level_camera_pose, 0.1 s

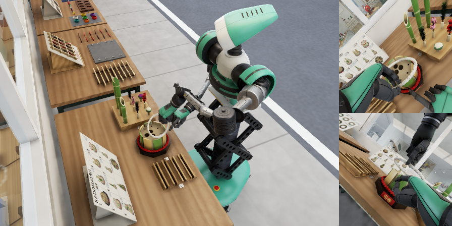R 30 1182 1153, -43 81 -40, -60 -59 -54, 0, tips 33 78 95, 29 110 121, 6 40 64, -10 37 59, -22 38 54. L -15 1059 1095, 10 99 4, 98 -11 19, 4, tips 14 -35 124, 24 -54 125, 5 -56 125, -10 -43 56, -22 -42 51. Base. Camera 1241, 0 67 74, 100 0 0
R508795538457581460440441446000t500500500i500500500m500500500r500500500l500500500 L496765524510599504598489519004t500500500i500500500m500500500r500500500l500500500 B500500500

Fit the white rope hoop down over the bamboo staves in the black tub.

R507796538i500501499r501500500l501500500 L496766524506600503598494521000t501491497i499506498m500504498l501501500
